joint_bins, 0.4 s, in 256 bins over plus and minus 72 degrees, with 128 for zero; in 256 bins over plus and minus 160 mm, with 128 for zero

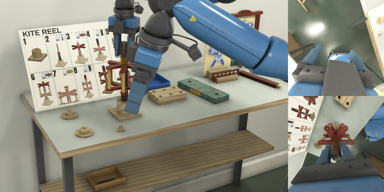R joints 15 37 57 0 -94 -85, 628 -362 229, 1 0 -100, -94 34 -1, 36. L joints -5 15 104 1 -104 -3, 561 171 299, 26 -4 -97, -14 -99 0, 94. Torso joints 832. Base. Camera 525 1033 675, 2 -92 -40, -100 -3 1

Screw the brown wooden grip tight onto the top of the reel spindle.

128 128 127 128 128 49 98 128 128 128 128 128 128 255 128 128 128 128
